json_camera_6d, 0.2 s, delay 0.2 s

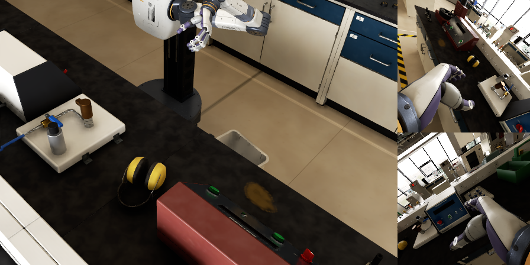R -518 -637 1780, 17 93 -34, -97 11 -20, 96, tips 15 -12 123, 21 106 124, 4 106 125, -13 107 122, -28 104 102. L -51 -360 1565, -83 56 4, -48 -75 46, 69, tips 15 -8 125, 21 -91 126, 4 -93 125, -12 -95 122, -27 -92 108. Camera 1939, 6 -72 -70
{"right": {"position": [-0.518, -0.637, 1.780], "rotation": [0.144, -0.362, -0.921, -0.974, 0.110, -0.195], "gripper": 0.096, "thumb": [0.015, -0.012, 0.123], "index": [0.021, 0.106, 0.124], "middle": [0.004, 0.106, 0.125], "ring": [-0.013, 0.107, 0.122], "little": [-0.028, 0.104, 0.102]}, "left": {"position": [-0.051, -0.360, 1.565], "rotation": [-0.285, -0.365, -0.886, -0.478, -0.747, 0.461], "gripper": 0.069, "thumb": [0.015, -0.008, 0.125], "index": [0.021, -0.091, 0.126], "middle": [0.004, -0.093, 0.125], "ring": [-0.012, -0.095, 0.122], "little": [-0.027, -0.092, 0.108]}}

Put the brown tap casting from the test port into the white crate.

{"right": {"position": [-0.518, -0.637, 1.780], "rotation": [0.144, -0.362, -0.921, -0.974, 0.111, -0.196], "gripper": 0.096, "thumb": [0.015, -0.012, 0.123], "index": [0.021, 0.106, 0.124], "middle": [0.004, 0.106, 0.125], "ring": [-0.013, 0.107, 0.122], "little": [-0.028, 0.104, 0.102]}, "left": {"position": [-0.131, -0.307, 1.541], "rotation": [-0.303, -0.369, -0.879, -0.542, -0.692, 0.477], "gripper": 0.079, "thumb": [0.015, 0.000, 0.124], "index": [0.021, -0.093, 0.125], "middle": [0.004, -0.094, 0.125], "ring": [-0.013, -0.094, 0.122], "little": [-0.028, -0.095, 0.107]}}
